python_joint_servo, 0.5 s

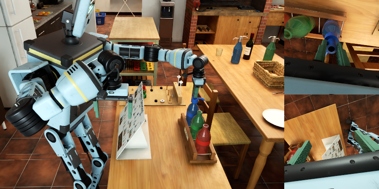R joints 114 54 -72 103 104 -115 -56, 420 -299 444, 0 -1 -100, -94 -34 0, 110. L joints 98 25 -80 40 81 -93 -147, 638 317 251, -1 -1 -100, -32 95 0, 24. Torso joints 499. Base. Camera 771 -915 941, -31 81 -50, 93 37 2
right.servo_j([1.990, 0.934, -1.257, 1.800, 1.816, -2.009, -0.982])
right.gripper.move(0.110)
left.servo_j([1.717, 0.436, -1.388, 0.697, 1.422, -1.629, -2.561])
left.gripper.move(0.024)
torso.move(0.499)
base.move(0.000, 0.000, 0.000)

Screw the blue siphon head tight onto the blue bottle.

right.servo_j([1.991, 0.933, -1.257, 1.801, 1.816, -2.010, -0.981])
left.servo_j([1.711, 0.453, -1.380, 0.724, 1.411, -1.618, -2.869])
left.gripper.move(0.000)
